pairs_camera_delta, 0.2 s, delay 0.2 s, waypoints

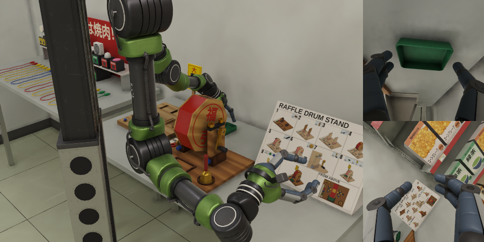R 291 122 956, 92 -15 36, 27 92 -30, 42, tips 0 -30 145, 12 29 147, -12 29 147. L 211 13 1986, 26 95 17, 73 -31 60, 114, tips 0 66 145, 12 -65 147, -12 -65 147. Base. Camera 905, -3 -90 -43

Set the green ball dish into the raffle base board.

R: position x=+0 y=+0 z=+0 rotation rx=+0.1 ry=+0.0 rz=+0.0 grip=+1 thumb thumb_x=+0 thumb_y=+0 thumb_z=+0 index index_x=+0 index_y=+0 index_z=+0 middle middle_x=+0 middle_y=+1 middle_z=+0 | L: position x=+0 y=+13 z=+6 rotation rx=+0.2 ry=+0.0 rz=-0.1 grip=+1 thumb thumb_x=+0 thumb_y=+0 thumb_z=+0 index index_x=+0 index_y=+0 index_z=+0 middle middle_x=+0 middle_y=+0 middle_z=-1 | base forward=+0 left=+0 turn_left=-0.1
